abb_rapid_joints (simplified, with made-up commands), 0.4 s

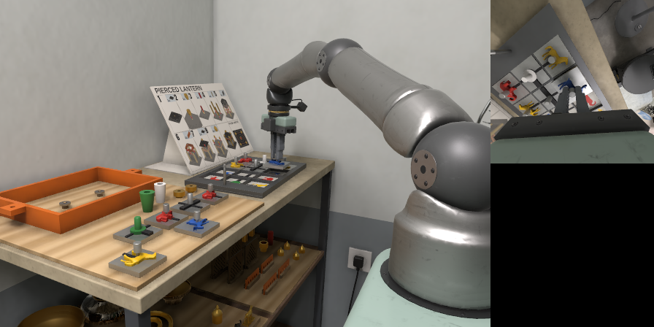R joints 50 64 6 39 -5 77 -110, 524 -530 68, 1 1 -100, -90 44 0, 12. Torso joints 477. Base. Camera 52 559 328, 46 -86 -24, -88 -47 1
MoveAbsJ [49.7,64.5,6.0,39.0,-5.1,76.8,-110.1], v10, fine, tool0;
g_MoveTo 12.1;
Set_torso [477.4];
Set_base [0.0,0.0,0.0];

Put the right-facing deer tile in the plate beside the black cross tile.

MoveAbsJ [49.7,64.4,5.9,39.7,-5.1,76.0,-109.9], v20, fine, tool0;
g_MoveTo 0.0;
Set_base [-0.1,0.0,0.0];
